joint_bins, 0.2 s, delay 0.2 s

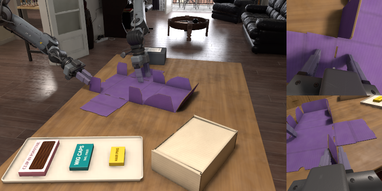R joints -33 17 -64 78 68 12 27, 134 -115 54, 90 0 -43, 0 -100 0, 23. L joints 11 33 -68 96 -18 -63 88, 302 116 18, 25 0 -97, 0 -100 0, 70. Torso joints 647. Base. Camera 902 -964 552, -43 77 -46, 87 49 -1

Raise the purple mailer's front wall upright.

128 129 128 128 128 128 128 37 128 128 128 128 128 128 128 189 128 128 128 128
